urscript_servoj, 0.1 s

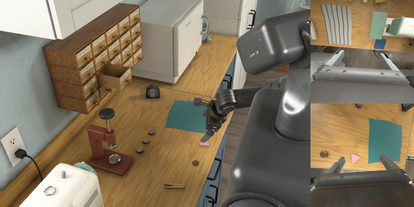R joints -25 62 130 30 -72 16, 340 -463 90, 41 -23 -88, 22 -91 34, 110. L joints -52 147 22 -16 105 138, 470 641 528, 0 0 -100, 0 -100 0, 110. Torso joints 829. Camera 96 499 925, 35 -73 -59, -91 -40 -4
servoj([-0.4423, 1.0905, 2.2730, 0.5281, -1.2620, 0.2811]) # right
rq_move(0) # right
servoj([-0.9100, 2.5575, 0.3795, -0.2856, 1.8299, 2.4119]) # left
rq_move(0) # left
set_torso([0.829])

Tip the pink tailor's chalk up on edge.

servoj([-0.4443, 1.0926, 2.2737, 0.5284, -1.2596, 0.2824]) # right
servoj([-0.9105, 2.5575, 0.3786, -0.2851, 1.8304, 2.4117]) # left
